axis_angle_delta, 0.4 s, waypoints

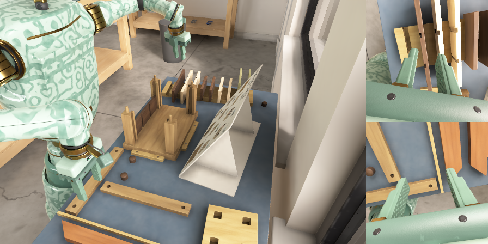R 421 -362 155, 0 -1 -100, -1 -100 1, 56. L 404 413 188, 5 20 -98, 96 -27 0, 27. Base. Camera 774 -705 682, -24 76 -60, 95 30 0

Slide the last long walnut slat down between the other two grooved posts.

right position: 0.1 0.1 -0.1; rotation: 0.88 0.47 -0.05 0.5
left position: -0.7 6.1 -4.6; rotation: 0.02 0.00 1.00 20.0
